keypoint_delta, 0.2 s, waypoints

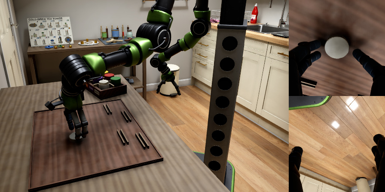R 160 647 1592, 7 99 14, -93 2 36, 126, tips 0 -75 146, 12 74 147, -12 74 147. L -235 446 754, 2 100 -3, -61 4 79, 59, tips 0 39 146, 12 -37 147, -12 -37 147. Base. Camera 1308, 0 39 92, 100 0 0

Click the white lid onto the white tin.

R500500500i500500500m500500500 L500517501497501503502501495t500500500i500499500m500499500 B500500500
